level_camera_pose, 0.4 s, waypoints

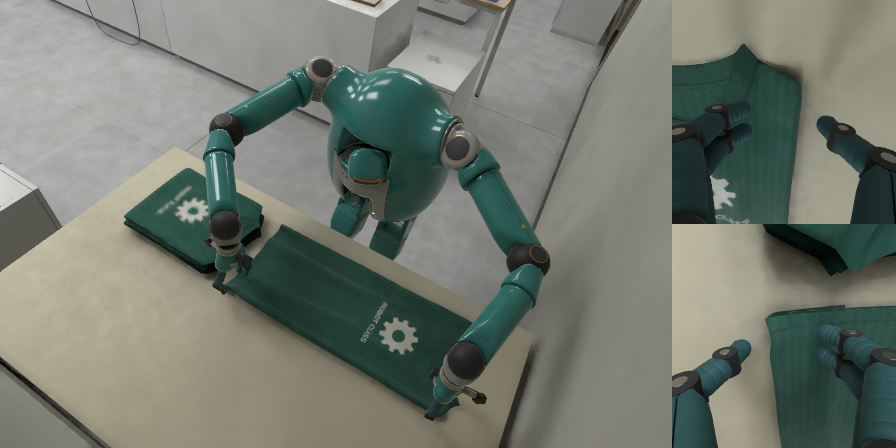R -195 1046 657, -1 100 -1, 51 1 86, 60, tips 0 -39 146, 12 38 147, -12 38 147. L 330 1048 348, 0 100 0, -52 0 -86, 60, tips 0 39 146, 12 -38 147, -12 -38 147. Base. Camera 1098, 7 76 64, 100 -9 0
R451762414499600499551501586060t500500500i500500500m500500500 L583762337500600500448500414060t500500500i500500500m500500500 B500500500

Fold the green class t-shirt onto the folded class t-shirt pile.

R452753415499600500552501585060t500500499 L583753338500600501448500415060i500499500m500499500
